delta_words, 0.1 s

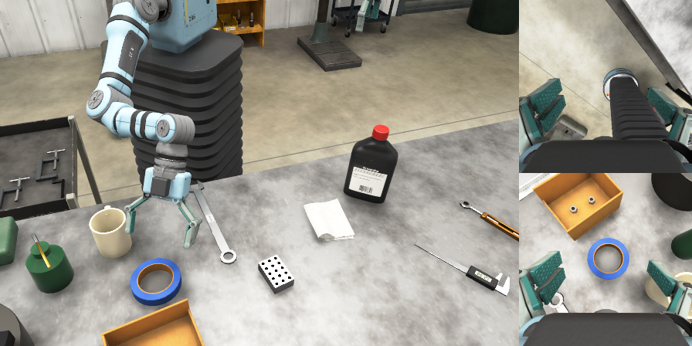R -193 658 546, -15 82 -55, -98 -4 21, 120. L 334 451 1233, 0 100 0, -44 0 -90, 120. Camera 786, 2 65 76, 100 -3 0

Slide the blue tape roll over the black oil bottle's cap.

R left 2 down 28 near 7 tipnear 5 cw 9 tipleft 1 L right 0 tipaway 0
